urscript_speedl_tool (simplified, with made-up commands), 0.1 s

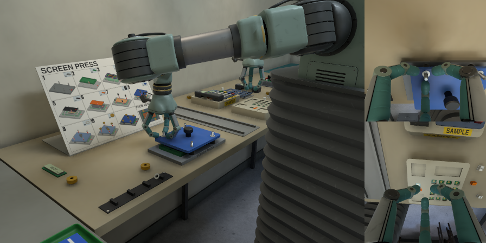R 306 309 1319, 0 100 0, 92 0 40, 25, tips 0 -20 147, 18 10 147, -18 10 146. L -62 388 932, 0 100 0, 19 0 98, 28, tips 0 23 132, 19 -11 132, -20 -11 132. Base. Camera 1229, 0 34 94, 100 0 0

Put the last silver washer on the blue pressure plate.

right: speedl(in_tool([0.000, 0.000, 0.000, 0.00, 0.00, 0.00]), a=5)
right: rq_move(210)
right: set_thumb([0.000, 0.000, 0.000])
right: set_index([0.000, 0.000, 0.000])
right: set_middle([0.000, 0.000, 0.000])
left: speedl(in_tool([0.000, 0.000, -0.110, 0.00, 0.00, 0.00]), a=5)
left: rq_move(202)
left: set_thumb([0.000, 0.000, 0.000])
left: set_index([0.000, 0.000, 0.000])
left: set_middle([0.000, 0.000, 0.000])
set_base([0.000, 0.000, 0.00])
